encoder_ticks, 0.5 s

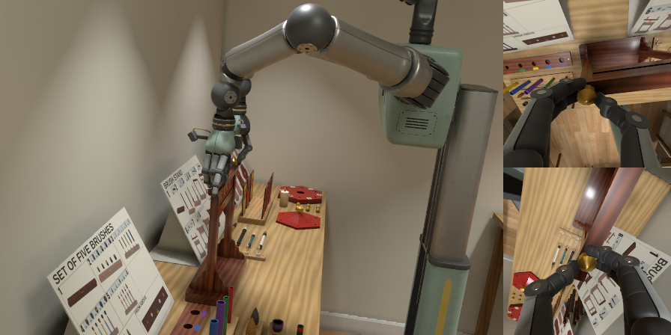R joints 104 3 -112 79 -71 18 137, 561 12 354, 0 0 -100, 87 49 0, 19, tips 0 -19 144, 23 7 146, 0 18 147, -23 80 145. L joints 114 39 -127 100 -66 15 -133, 548 260 350, 0 0 -100, -20 -98 0, 18, tips 0 17 144, 23 -10 146, 0 -18 146, -23 -78 145. Torso joints 928. Base. Camera 283 1555 743, 14 -96 -25, -98 -16 9
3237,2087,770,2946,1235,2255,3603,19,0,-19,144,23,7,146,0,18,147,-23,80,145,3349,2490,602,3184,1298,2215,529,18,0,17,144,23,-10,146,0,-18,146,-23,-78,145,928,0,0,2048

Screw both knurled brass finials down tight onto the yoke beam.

3231,2090,788,2945,1216,2247,3756,21,0,-20,144,23,8,146,0,19,147,-23,80,145,3365,2488,583,3189,1312,2222,370,20,0,18,145,23,-11,146,0,-19,146,-23,-78,145,929,0,0,2048
